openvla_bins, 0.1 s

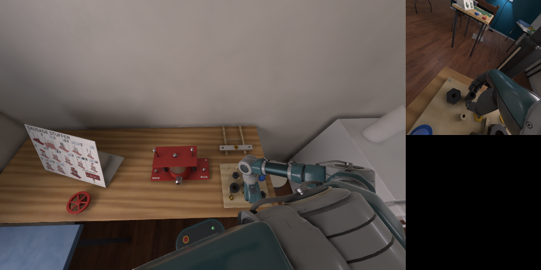R 272 321 750, 26 53 81, 2 83 -56, 25, tips 15 27 125, 23 66 126, 6 68 125, -10 40 66, -21 39 60. Base. Camera 839, 0 -56 -83

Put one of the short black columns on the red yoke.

128 128 128 128 128 128 44 128 131 128 128 126 128 128 127 128 128 128 128 128 128 128 128 128 128
